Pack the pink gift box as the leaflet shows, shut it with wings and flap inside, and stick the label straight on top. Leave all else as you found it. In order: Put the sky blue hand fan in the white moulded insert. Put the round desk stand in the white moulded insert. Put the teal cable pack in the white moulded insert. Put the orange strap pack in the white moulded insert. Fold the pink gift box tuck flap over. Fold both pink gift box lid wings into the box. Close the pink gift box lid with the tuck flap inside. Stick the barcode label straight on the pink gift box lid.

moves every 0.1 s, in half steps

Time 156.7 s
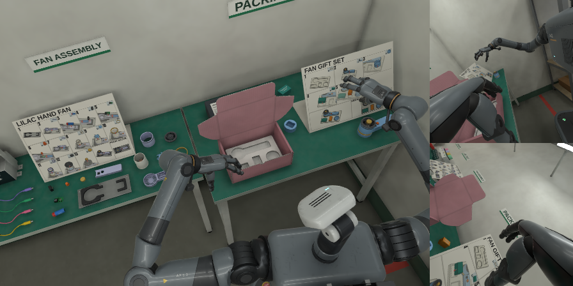C555 R606737465474567569429438533083t517498624i528596625m506598625r487540567e663770357 L482754387529595491413522455096t517513622i529394623m506393625r482393621e420745304

R548548503482478478500t500519501i500492501m500490500r500500498
R548550503484478477500t500499500i500501500m500499500r500500499
R548548503486478476500t500509500i500494500m500494500r500500498
R547548504486480476500t500491498i500502499m500502500r500500501
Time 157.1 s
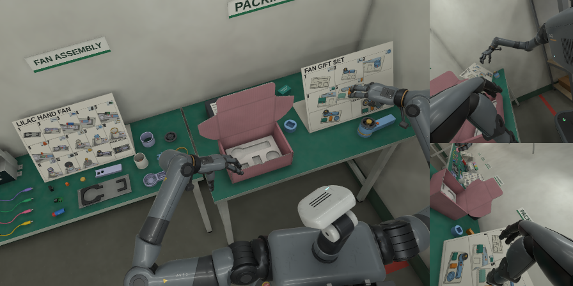C555 R616748466477579557414456526069t517506625i528592625m506592625r487540565e664766359 L482754387529595491413522455096t517513622i529394623m506393625r482393621e420745304

R547550504486480476500
R548554503487480475500t500492499
R547560504490480475500
R544568503493480476500i500501500
